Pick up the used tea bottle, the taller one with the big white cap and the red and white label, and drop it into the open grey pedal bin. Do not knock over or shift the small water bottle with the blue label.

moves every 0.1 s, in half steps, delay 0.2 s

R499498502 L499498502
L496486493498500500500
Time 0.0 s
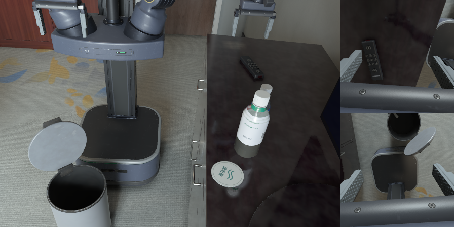C539 R426593455500600500400500500110e393508522 L577608506500600500400500500110e523509547

L494470477494502499495
L492456450490502500500
L490448424486502501496
L486450402480504501500
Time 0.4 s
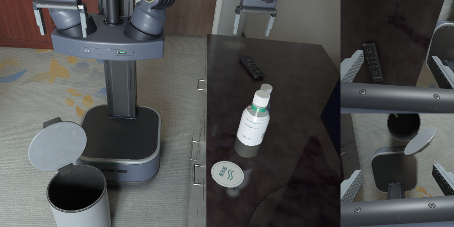C539 R426592455500600500400500500110e393508522 L576602500500600496400500501105e523509548

L485462397476506502495
L484472391472506503500
L485480388472506503495
L483486389472506503500
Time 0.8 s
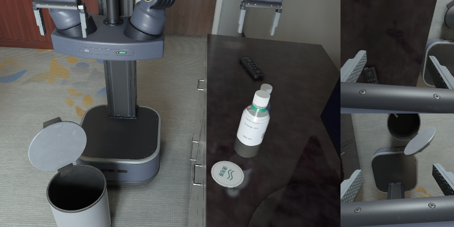C539 R426593455500600500400500500110e393508522 L574594480498598482400499504096e524510546

L483492389469506501495
L485496386469506501500
L485500388470506503497
L484506391472504503500
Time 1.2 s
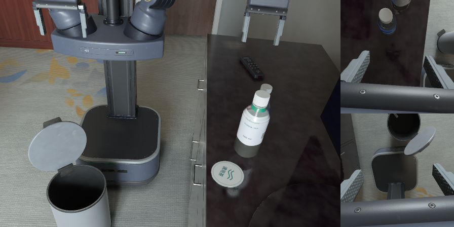C539 R426593455500600500400500500110e393508522 L571592455495592462400499509086e529513539

L484512391473504500500
L486518400479504499500
L489520422485504499497
L491520445488502501500
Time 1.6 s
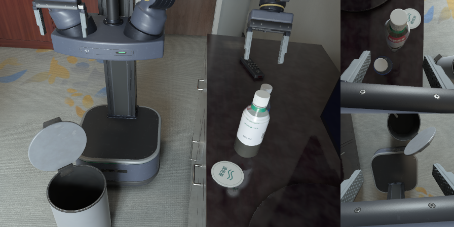C539 R426593455500600500400500500110e393508522 L568595428492582444401500514083e536520526

L493518465
L496512483496500499500
hold
L499500502
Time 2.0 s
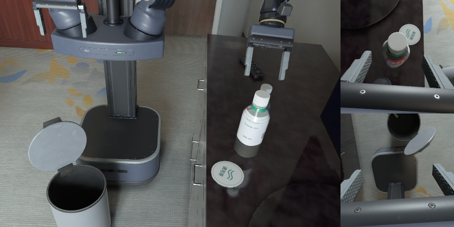C539 R426593455500600500400500500110e393508522 L567599419491579439401500515080e539525521

hold
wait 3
L497496505
hold
L497496503
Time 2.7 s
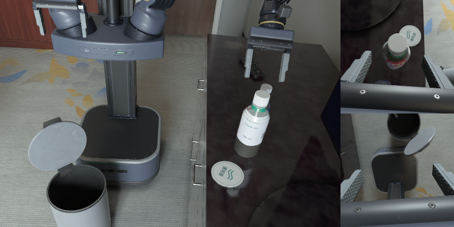C539 R426593455500600500400500500110e393508522 L567599419491579439401500515080e539525521

hold
hold
L497514486
L492532469
R498500500 L492542461
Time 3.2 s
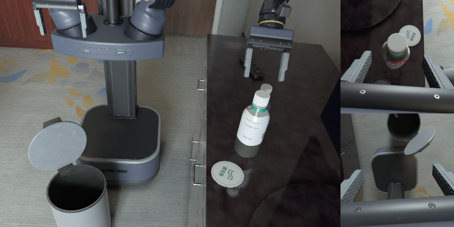C539 R426593455500600500400500500110e393508522 L566599419491579439401500515080e539524521

L493540463500500500478
L493534471
L493522481
L496508493
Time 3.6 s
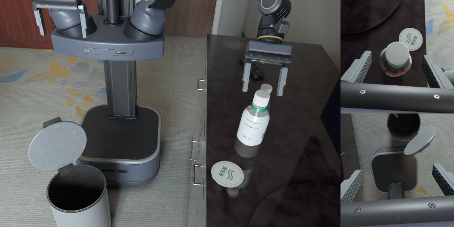C539 R426593455500600500400500500110e393508522 L565608411491579439401500515080e541530513

hold
L499498502
L499498502500500500471
hold
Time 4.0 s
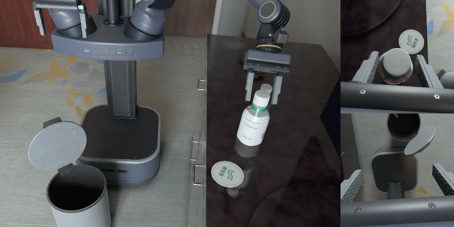C539 R426593455500600500400500500110e393508522 L565611408491579439401500515058e542533510

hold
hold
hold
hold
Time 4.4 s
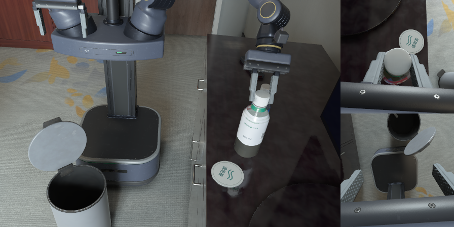C539 R426593455500600500400500500110e393508522 L565611408491579439401500515038e542533510

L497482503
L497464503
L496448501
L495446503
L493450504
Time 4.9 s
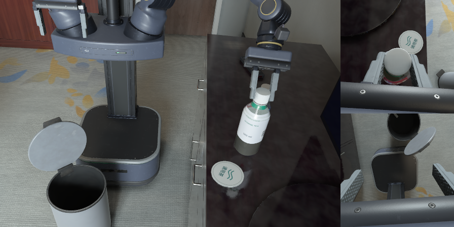C539 R426593455500600500400500500110e393508522 L565607409491579439401500515038e540531512

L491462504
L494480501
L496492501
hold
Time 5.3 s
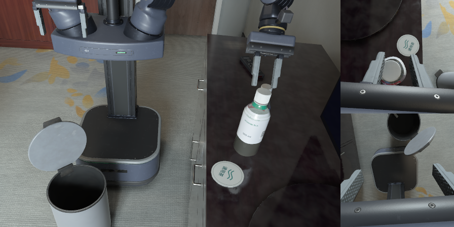C539 R426593455500600500400500500110e393508522 L564597409491579439401500515035e538528513

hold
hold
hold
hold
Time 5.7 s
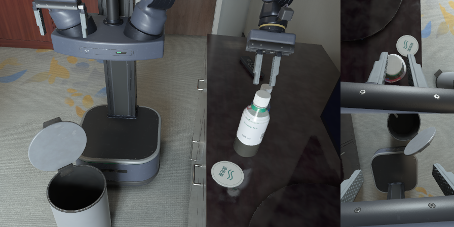C539 R426593455500600500400500500110e393508522 L563597409491579439401500515029e538528513

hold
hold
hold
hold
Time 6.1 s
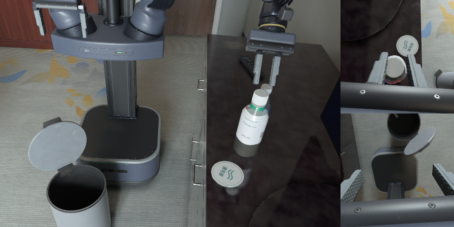C539 R426593455500600500400500500110e393508522 L563597409491579439401500515029e538528513

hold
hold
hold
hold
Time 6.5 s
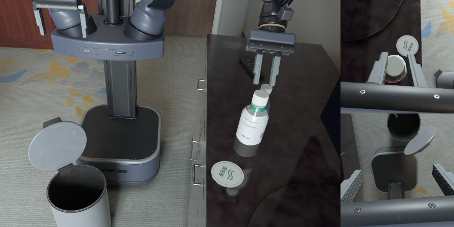C539 R426593455500600500400500500110e393508522 L563597409491579439401500515029e538528513

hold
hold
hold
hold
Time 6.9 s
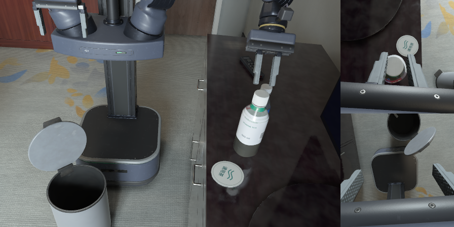C539 R426593455500600500400500500110e393508522 L563597409491579439401500515029e538528513

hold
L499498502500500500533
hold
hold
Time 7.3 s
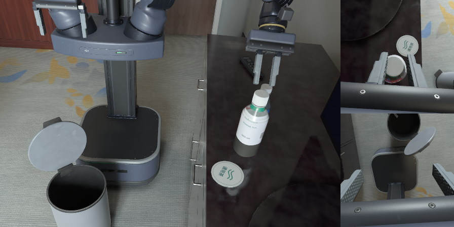C539 R426593455500600500400500500110e393508522 L563597409491579439401500515029e538528513

hold
hold
hold
L499506504500500500518
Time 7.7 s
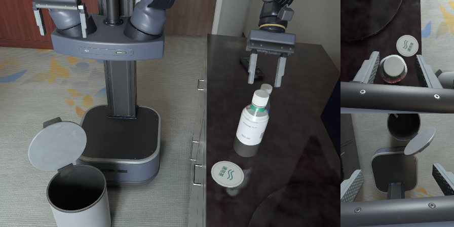C539 R426593455500600500400500500110e393508522 L563597409491579439401500515062e538528513

L502526510
L505542511
L503552505
L501548498500500498478
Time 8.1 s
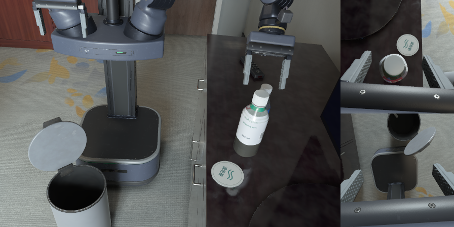C539 R426593455500600500400500500110e393508522 L564601410491579439401500515080e540529513

L498534492
L498516492
L497504497
hold
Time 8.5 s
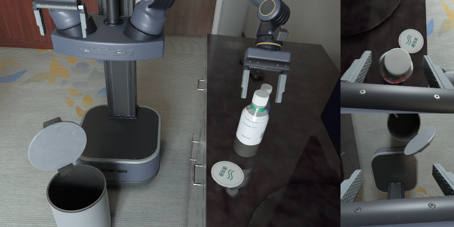C539 R426593455500600500400500500110e393508522 L565611409491579439401500515079e542533510

hold
L499498502500500500471
hold
hold
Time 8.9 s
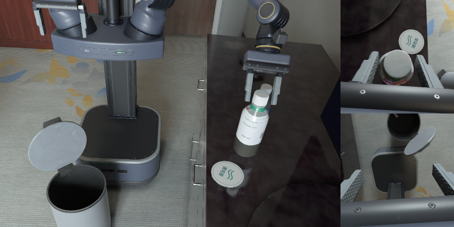C539 R426593455500600500400500500110e393508522 L565611408491579439401500515051e542533510

hold
hold
hold
L499480502
L497464503
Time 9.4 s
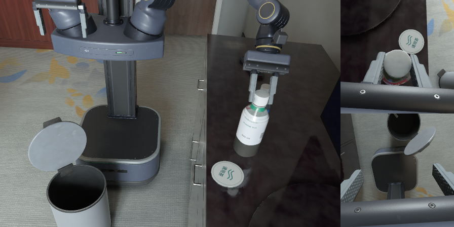C539 R426593455500600500400500500110e393508522 L565611408491579439401500515038e542533510

L495450503
L493446504
L492450502
L492462502498500500500
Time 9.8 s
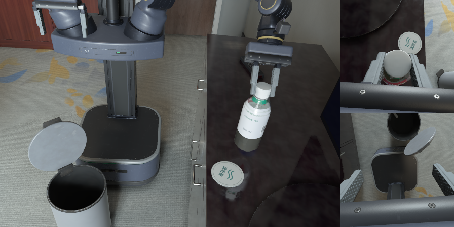C539 R426593455500600500400500500110e393508522 L564602409491579440401500515038e539530512

L495476503
hold
hold
hold
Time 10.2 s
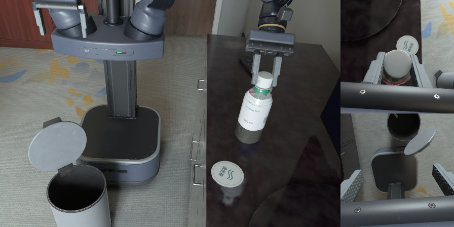C539 R426593455500600500400500500110e393508522 L563597409491579439401500515038e538528513

L475494506
L448490513
L422490519500502500500
L403496524500504500500
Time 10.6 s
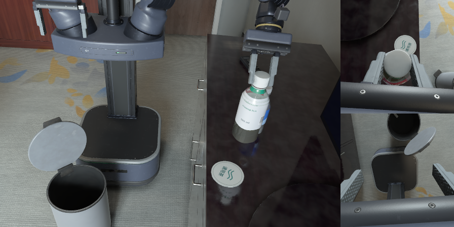C539 R426593455500600500400500500110e393508522 L560597409491579439401500515038e537527514

L395504526500506500500
L391510527500510500500
L395518526502512500500
L391522525502512501500
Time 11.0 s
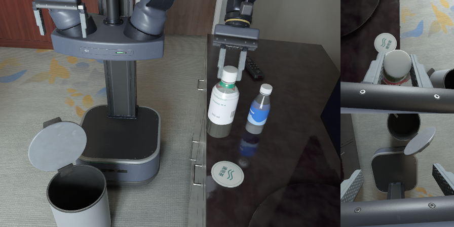C539 R425593455500600500400500500110e393508522 L536598414489579439402500519038e530519520

L393528524500512502500
L397532525500512500500
L395536526500514500500
L399538525500516500500
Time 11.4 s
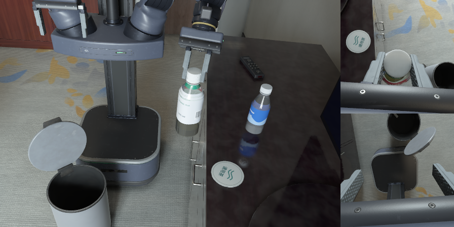C539 R426593455500600500400500500110e393508522 L516603418483579441404500527038e526517521

L403542524500516500500
L401546524500516500500
L403548524500516500500
L403552526500516500500
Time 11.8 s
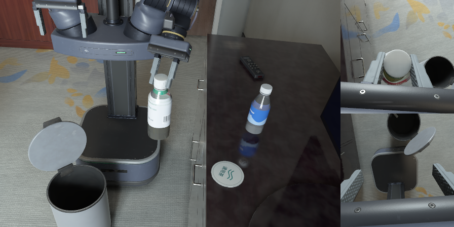C539 R426593455500600500400500500110e393508522 L492614424476579443408500539038e520517515

L405554525500516500500
L407556523500516500500
L409558522500516500500
L413560523500516500500
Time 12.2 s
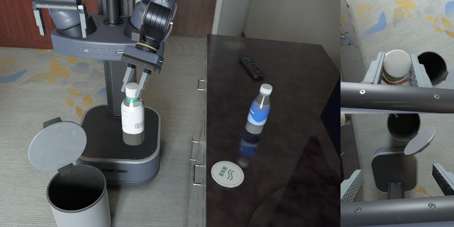C539 R425593455500600500400500500110e393508522 L471626428470579447413500550038e512520504

L413564523500518500500
L415566521500518500500
L418568520500516502500
L425570520500514500500
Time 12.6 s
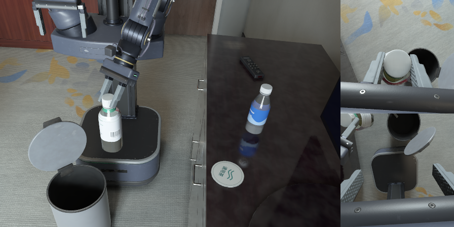C539 R425593455500600500400500500110e393508522 L452641432463579451420500560038e501528492

L427576520500514500500
L429578519500514500500
L432582519500514500500
L436584518500514500500
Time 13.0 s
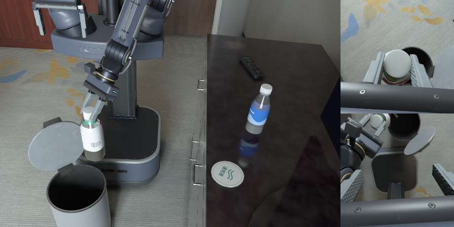C539 R425593455500600500400500500110e393508522 L435658436458579455427500569038e489541480

L442586516500512500500
L447590517500510500500
L454592515500510500500
L460596512500508500500
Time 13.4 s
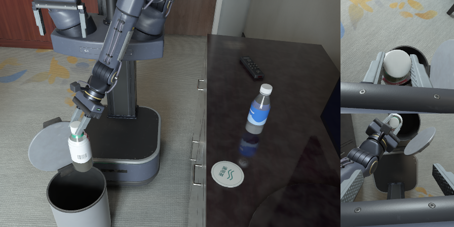C539 R425593455500600500400500500110e393508522 L422678439454579460434500575038e477559472

L465600510500504500500
L471600509500502500500
L479602507
L485602506
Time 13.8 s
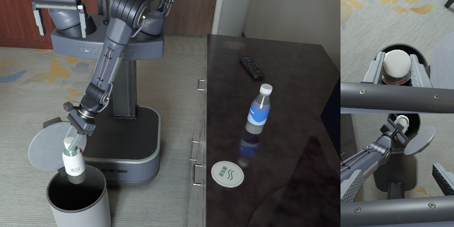C539 R425593455500600500400500500110e393508522 L414700441452579462437500578038e470580469

L493588504
L497576503e510582508
L498556500e512566507
L500536502e506544507
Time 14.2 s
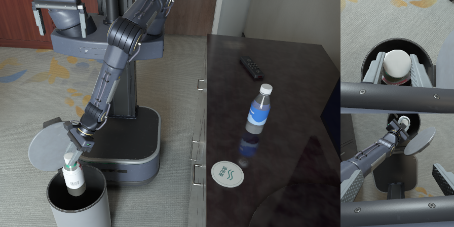C539 R425593455500600500400500500110e393508522 L412718442452579462437500578038e468597470

L500518502e501522504
Le502504501
hold
hold
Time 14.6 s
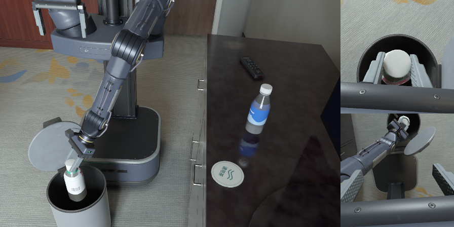C539 R425593455500600500400500500110e393508522 L411726442452579462437500578038e469607471

hold
hold
L502498500
hold
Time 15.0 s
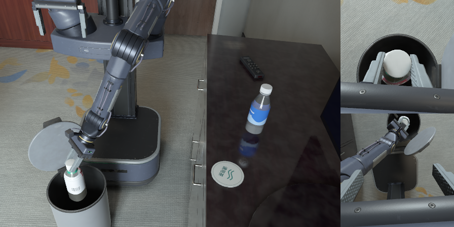C539 R425593455500600500400500500110e393508522 L411725442452579462437500578038e469607471

hold
hold
L500498502500500500518
hold
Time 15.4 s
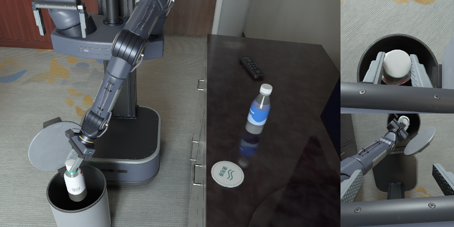C539 R425593455500600500400500500110e393508522 L412725442452579462437500578038e470607471

hold
hold
hold
hold
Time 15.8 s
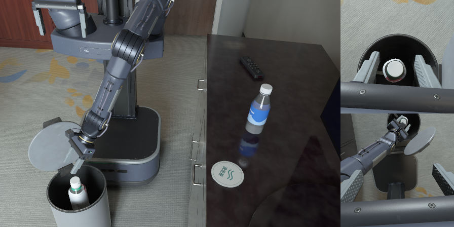C539 R425593455500600500400500500110e393508522 L412725442452579462437500578056e470607471

L502488500498500500540
L502466501498500500540
L501442504500500500540
L503424503
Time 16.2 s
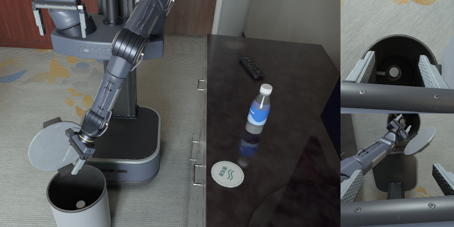C539 R425593455500600500400500500110e393508522 L412724442452579461437500578077e470606471

L507414504
L510412508
L511420510
L509446510
